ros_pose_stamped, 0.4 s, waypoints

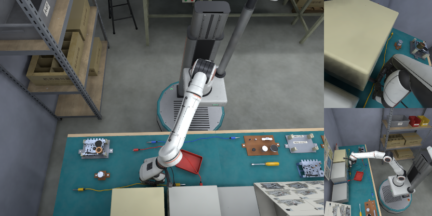R 722 -309 26, 25 25 -94, 3 -97 -24, 0, tips 24 55 154, 26 76 157, 9 61 99, -14 58 89, -31 57 80. Base. Camera 840 -290 1164, -44 1 -90, 0 100 1
pose: {position: {x: 0.7224, y: -0.3087, z: 0.0257}, orientation: {x: -0.984, y: -0.001, z: -0.129, w: 0.124}}
gripper: {position: 0.0000}
thumb: {thumb_x: 0.0237, thumb_y: 0.0546, thumb_z: 0.1542}
index: {index_x: 0.0264, index_y: 0.0756, index_z: 0.1566}
middle: {middle_x: 0.0090, middle_y: 0.0614, middle_z: 0.0993}
ring: {ring_x: -0.0141, ring_y: 0.0578, ring_z: 0.0889}
little: {little_x: -0.0306, little_y: 0.0566, little_z: 0.0804}
base: {forward: 0.0000, left: 0.0000, turn_left: 0.000}

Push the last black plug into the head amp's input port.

pose: {position: {x: 0.7153, y: -0.3070, z: 0.0305}, orientation: {x: -0.984, y: -0.004, z: -0.129, w: 0.123}}
gripper: {position: 0.0113}
thumb: {thumb_x: 0.0240, thumb_y: 0.0434, thumb_z: 0.1551}
index: {index_x: 0.0243, index_y: 0.0920, index_z: 0.1568}
middle: {middle_x: 0.0090, middle_y: 0.0613, middle_z: 0.1046}
ring: {ring_x: -0.0141, ring_y: 0.0578, ring_z: 0.0937}
little: {little_x: -0.0304, little_y: 0.0559, little_z: 0.0839}
base: {forward: 0.0006, left: 0.0001, turn_left: 0.001}
